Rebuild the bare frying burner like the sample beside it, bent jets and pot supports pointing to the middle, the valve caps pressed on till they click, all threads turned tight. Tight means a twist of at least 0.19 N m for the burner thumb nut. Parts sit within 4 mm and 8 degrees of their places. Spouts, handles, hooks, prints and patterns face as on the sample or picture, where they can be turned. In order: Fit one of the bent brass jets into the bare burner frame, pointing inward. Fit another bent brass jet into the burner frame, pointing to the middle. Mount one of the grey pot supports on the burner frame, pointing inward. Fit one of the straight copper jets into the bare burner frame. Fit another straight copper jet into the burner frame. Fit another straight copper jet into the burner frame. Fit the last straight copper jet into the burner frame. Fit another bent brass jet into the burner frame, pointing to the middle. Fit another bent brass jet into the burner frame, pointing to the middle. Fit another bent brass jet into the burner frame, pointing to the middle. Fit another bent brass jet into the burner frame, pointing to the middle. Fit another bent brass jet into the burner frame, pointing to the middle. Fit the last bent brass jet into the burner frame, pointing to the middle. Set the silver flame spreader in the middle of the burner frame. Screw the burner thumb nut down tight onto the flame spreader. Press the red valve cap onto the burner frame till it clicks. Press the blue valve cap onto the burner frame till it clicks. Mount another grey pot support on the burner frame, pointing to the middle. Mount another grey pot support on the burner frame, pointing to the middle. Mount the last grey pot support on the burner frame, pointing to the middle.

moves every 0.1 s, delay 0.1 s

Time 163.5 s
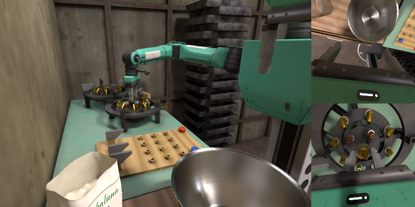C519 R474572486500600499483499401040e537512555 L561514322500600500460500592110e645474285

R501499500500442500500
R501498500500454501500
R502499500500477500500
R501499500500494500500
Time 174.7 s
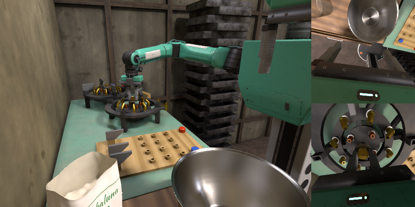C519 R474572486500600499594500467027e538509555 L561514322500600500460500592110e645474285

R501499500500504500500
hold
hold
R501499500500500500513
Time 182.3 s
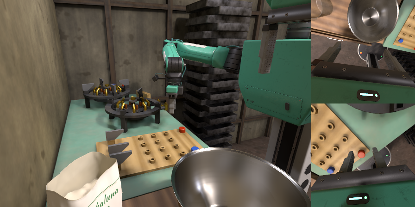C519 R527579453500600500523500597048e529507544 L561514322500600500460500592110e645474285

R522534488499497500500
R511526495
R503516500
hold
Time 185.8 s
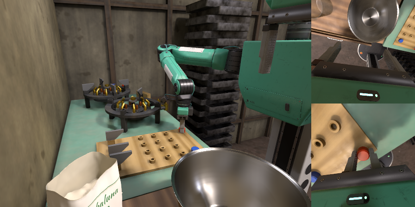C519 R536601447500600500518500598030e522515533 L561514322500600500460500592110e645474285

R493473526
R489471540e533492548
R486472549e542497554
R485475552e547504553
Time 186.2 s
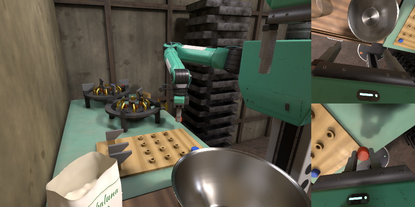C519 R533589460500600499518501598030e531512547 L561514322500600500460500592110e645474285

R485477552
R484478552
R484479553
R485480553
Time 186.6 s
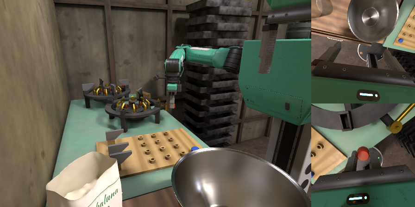C519 R526580482500600499518501598030e552516568 L561514322500600500460500592110e645474285

R486486549
R488493542
R492503526
R497511510
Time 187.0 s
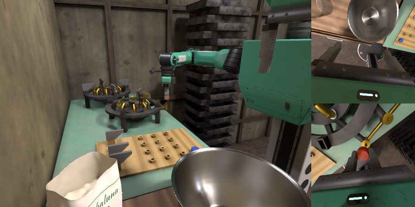C519 R521576501500600499518501598030e570524579 L561514322500600500460500592110e645474285

R499509502
hold
hold
R502499499
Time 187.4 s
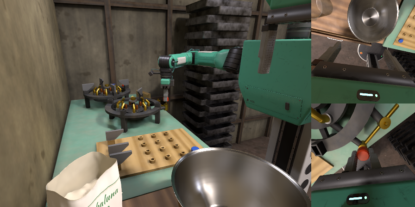C519 R520579502500600500518500598030e572525579 L561514322500600500460500592110e645474285

R501500499
R501504499
R501507499
R501508499
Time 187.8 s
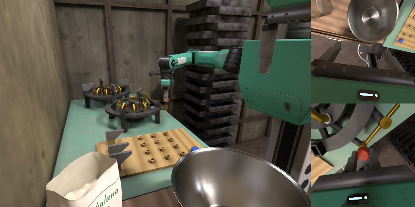C519 R520580502500600500518500598030e572525579 L561514322500600500460500592110e645474285

R501507500
R501507500
R501507500
R501504500
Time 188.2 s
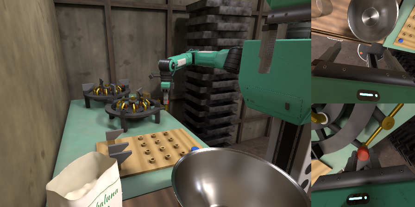C519 R520584502500600500518500598030e572525579 L561514322500600500460500592110e645474285

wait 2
R501504500
R501507500
R501510500
R501511499
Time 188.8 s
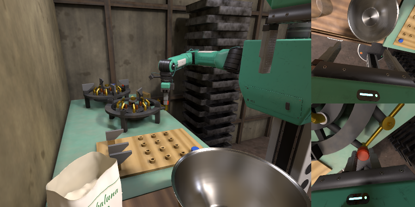C519 R520584502500600500518500598030e572524579 L561514322500600500460500592110e645474285

hold
hold
R501507500
R501503500
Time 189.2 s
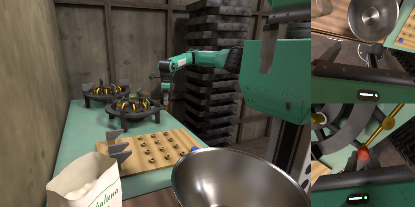C519 R520584502500600500518500598030e571524579 L561514322500600500460500592110e645474285

R501500499
R501498499
hold
hold
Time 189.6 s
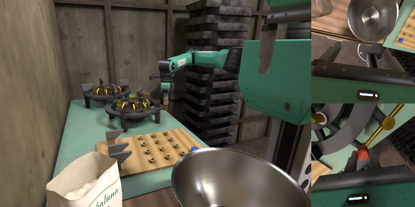C519 R520584502500600500518500598030e572525579 L561514322500600500460500592110e645474285

R501498499500500500514
hold
hold
hold
R501497500
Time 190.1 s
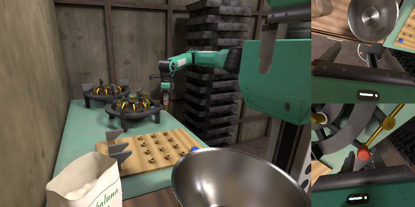C519 R520584501500600500518500598044e572524579 L561514322500600500460500592110e645474285

R501489500
R502481496
R505476481
R508478465500500500504
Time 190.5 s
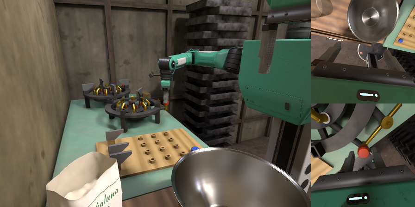C519 R520580501500600499518501598044e571524579 L561514322500600500460500592110e645474285

R511486452e459479477
R514495446e453473472
R514501445e450474465
R515505445e450476459
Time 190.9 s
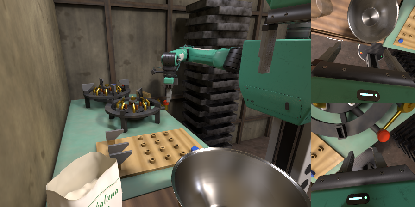C519 R524574483500600500518500598048e555516571 L561514322500600500460500592110e645474285

R515507444e450478452
R514507444e452481446
R514508445e456485442
R514508444e460488439
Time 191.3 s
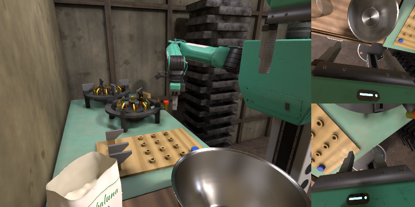C519 R530577460500600501518499598048e535507551 L561514322500600500460500592110e645474285

R514508444e465491437
R514508445e470495436
R513508446e475498436
R514509445e479501435
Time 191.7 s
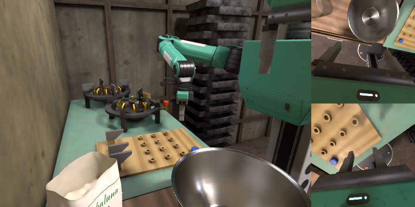C519 R535580436500600501518499598048e519502525 L561514322500600500460500592110e645474285

R513511446e484504436
R513513447e488507439
R512515453e493510444
R510517461e496511454
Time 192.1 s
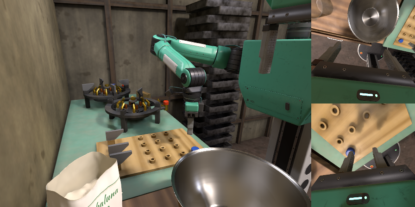C519 R540585413500600501518499598048e512503497 L561514322500600500460500592110e645474285

R506519477
R502517492
R500510501
hold
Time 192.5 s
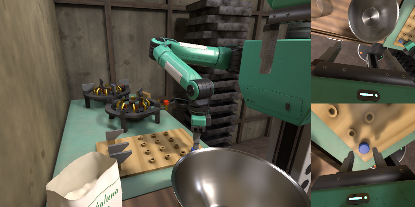C519 R543593402500600501518499598048e511508484 L561514322500600500460500592110e645474285

hold
hold
R501505502
R501510502
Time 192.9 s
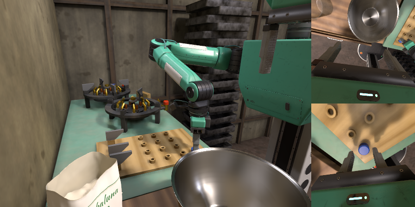C519 R543594402500600500518500598048e511508484 L561514322500600500460500592110e645474285

R501513502
R501513501
R501510501
R500506501
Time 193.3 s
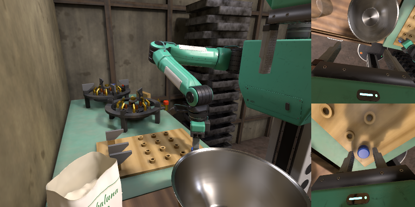C519 R543599402500600500518500598048e510511483 L561514322500600500460500592110e645474285

hold
R501500501
R501499501500499500460
R501499501500499500460
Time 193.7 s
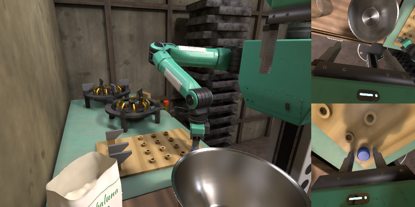C519 R543601402500600500518500598048e510513483 L561514322500600500460500592110e645474285

R501499501500500501460
R501500501499500501490
R500500501499500500490
R500500501500500500490
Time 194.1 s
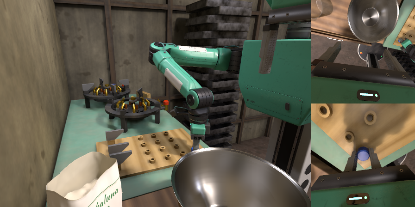C519 R543601402499600500518500598030e510512483 L561514322500600500460500592110e645474285

hold
R500500501500500500500
hold
hold
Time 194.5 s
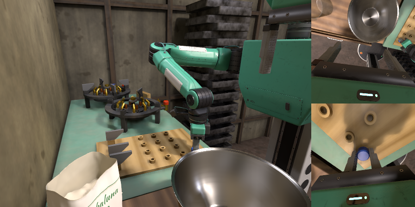C519 R543601402500600500518500598030e510513483 L561514322500600500460500592110e645474285

hold
R499490506
R497480514
R492475530
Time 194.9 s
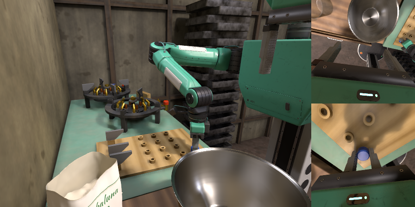C519 R542598404500600500518500598030e510512484 L561514322500600500460500592110e645474285

R487477545e505484552
R485480554e509486562
R485483556e514491563
R484486556e518496565
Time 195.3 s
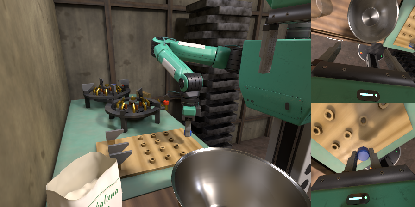C519 R537589422500600499518501598030e513505504 L561514322500600500460500592110e645474285

R484487556e523499565
R484488556e527502564
R485488556e532505563
R484488556e536508560
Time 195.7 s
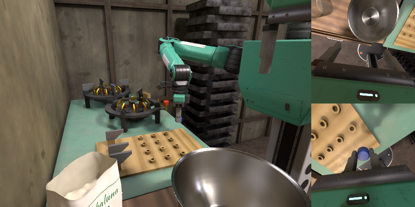C519 R530584446500600499518501598030e522505532 L561514322500600500460500592110e645474285

R485488556e540511557
R484488556e543514553
R484488555e544517547
R484489555e544518540
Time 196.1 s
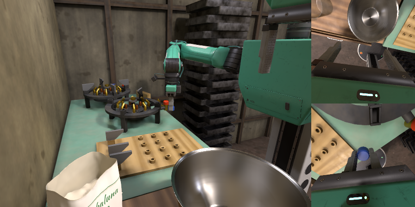C519 R524579469500600499518501598030e540509557 L561514322500600500460500592110e645474285

R483488555
R483488556
R484489556
R484491557
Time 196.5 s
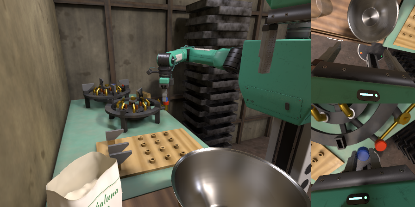C519 R517575492500600499517501598030e560518573 L561514322500600500460500592110e645474285

R484493556
R485499552
R487505545
R491512528e513510504
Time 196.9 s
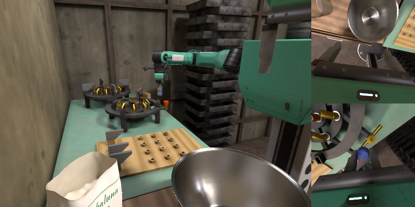C519 R511573515500600498517502598030e575527581 L561514322500600500460500592110e645474285

R496516512
R499511502
R501503500
hold
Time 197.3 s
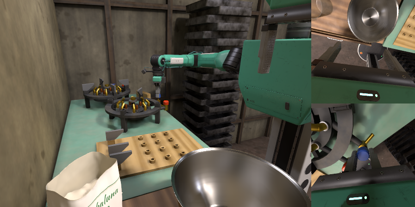C519 R509579520500600499518501598030e579529582 L561514322500600500460500592110e645474285

hold
hold
hold
R501499499
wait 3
R501502500
R501506500
R501508500
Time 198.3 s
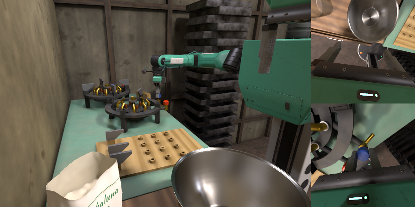C519 R509579520500600499518501598030e579529582 L561514322500600500460500592110e645474285

R501507499
R501507499
R501507500
R501504500
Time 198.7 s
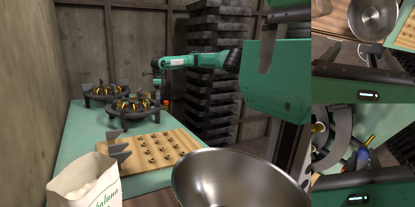C519 R509583520500600499518501598030e579529582 L561514322500600500460500592110e645474285

hold
hold
R501503500
R501506500
R501508500
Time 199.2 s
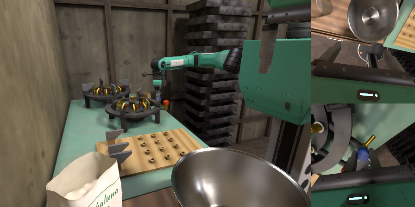C519 R509584520499600499518501598030e579529582 L561514322500600500460500592110e645474285

R501510499
hold
hold
R501506499
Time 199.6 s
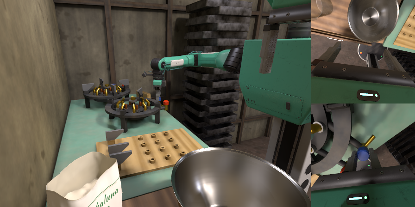C519 R509584520499600500518500598030e579529582 L562514322500600500460500592110e645474285

R501502499
R501499499
R501497499
hold
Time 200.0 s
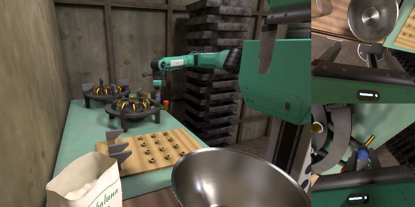C519 R509584520500600500518500598030e579529582 L561514322500600500460500592110e645474285

hold
R500497499499500500514
hold
hold
hold
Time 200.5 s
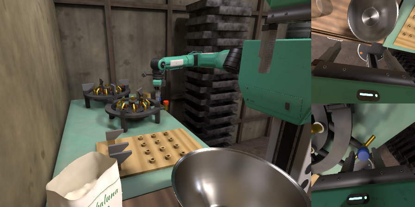C519 R509584520500600499518501598044e579529582 L561514322500600500460500592110e645474285

R502497500
R501489499
R499479496
R493470484500498500500
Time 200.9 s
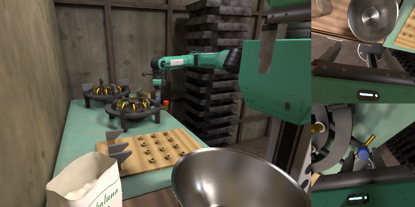C519 R509582520500600499518501598044e579529582 L561514322500600500460500592110e645474285

R487466471500496500485
R481472459501494500500
R478482452500493500500
R476490449500493500500
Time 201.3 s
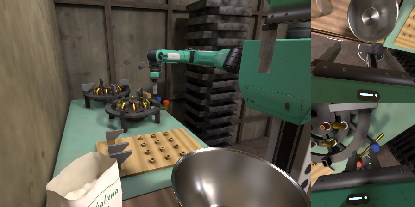C519 R503570509500600499512501599029e567522577 L561514322500600500460500592110e645474285

R476495449500493500500e452471466
R476498449500493500500
R477499449500493501500
R477501448499492501500
